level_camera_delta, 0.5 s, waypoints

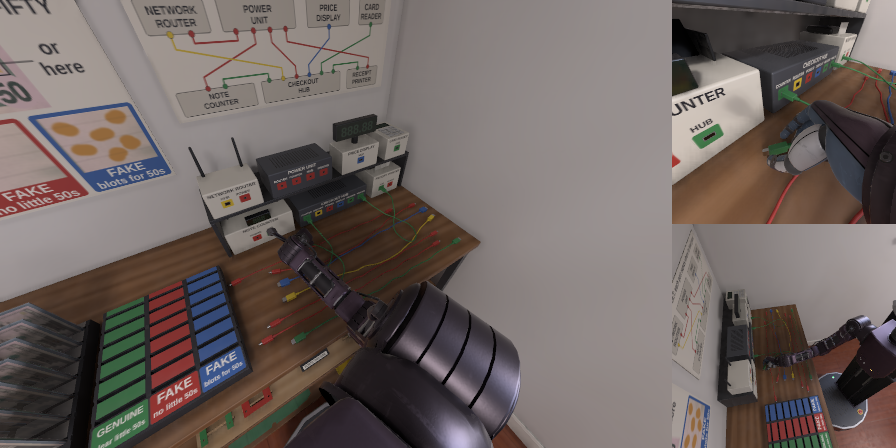R -147 596 511, -49 79 37, 60 0 80, 16, tips 13 19 105, 12 60 105, 5 36 63, -8 34 56, -18 33 51. Base. Head -52 45. Camera 623, 0 71 71, 100 0 0

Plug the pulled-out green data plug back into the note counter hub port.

R528484498503479504501t500500500i500500500m500500500r500500499l500500500 B500500500 E501500
